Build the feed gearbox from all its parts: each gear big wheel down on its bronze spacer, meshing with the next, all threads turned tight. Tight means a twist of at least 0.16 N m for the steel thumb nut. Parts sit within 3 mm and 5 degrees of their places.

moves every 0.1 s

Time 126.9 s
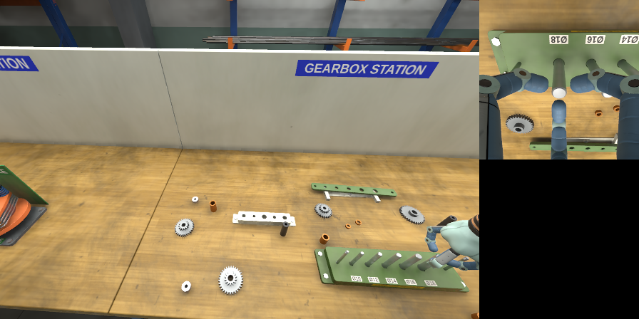C542 R638632298500600500416500554028t500478632i519511632m481511632e582517257

R497474503
R492482508
R484494516
R476506525
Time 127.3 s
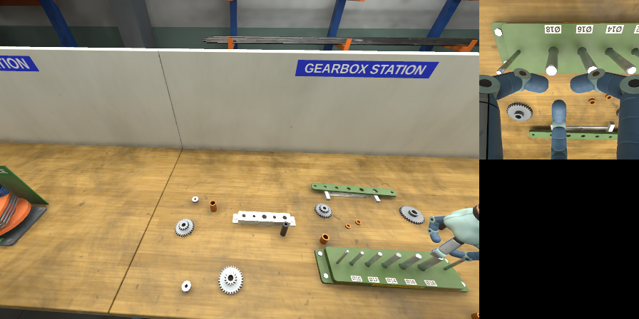C542 R634624302500600500416500554028t500478632i519511632m481511632e577515255

R471515531
R468521533
R468523533
R469524532
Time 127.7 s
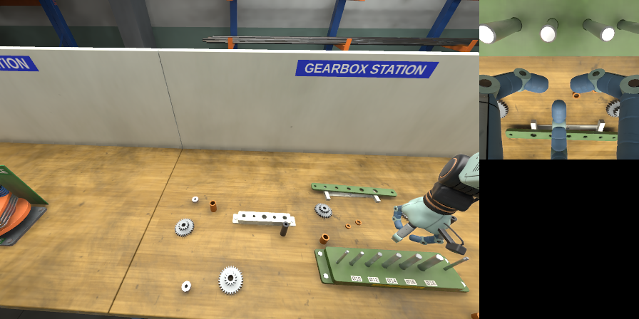C542 R621632316500600500416500554028t500478632i519511632m481511632e576518262

R469524532
R469525532
R471525530
R474524526
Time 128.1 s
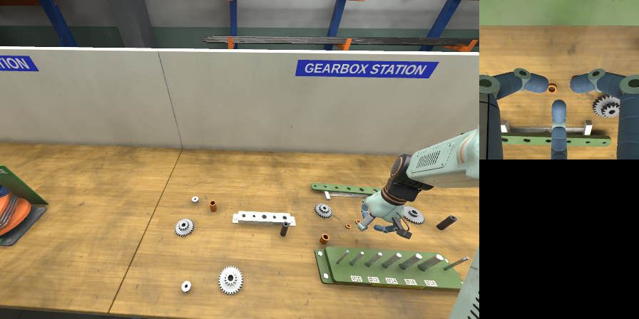C542 R608643329500600500416500554028t500478632i519511632m481511632e575524272

R481520520
R489515511
R495509505
R498503501500500500500
